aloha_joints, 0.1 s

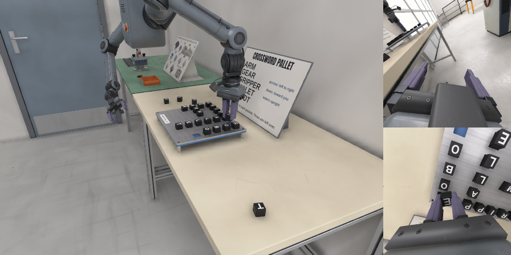R joints 51 116 -82 113 -58 4 62, 191 -616 935, 0 0 -100, -46 89 0, 24. L joints -47 35 -58 88 -18 32 -78, -191 -19 769, 8 -98 -20, -79 6 -60, 94. Torso joints 449. Base. Camera -263 -1388 1324, 32 84 -45, 93 -36 -2
[-0.819, 0.611, -1.021, 1.539, -0.323, 0.551, -1.361, 1.00, 0.893, 2.016, -1.438, 1.968, -1.016, 0.068, 1.084, 0.25, 0.449, 0.000, 0.000, 0.000]

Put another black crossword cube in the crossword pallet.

[-0.819, 0.611, -1.021, 1.539, -0.323, 0.551, -1.361, 1.00, 0.957, 1.976, -1.455, 2.000, -1.061, 0.029, 1.468, 0.16, 0.449, 0.000, 0.000, 0.000]
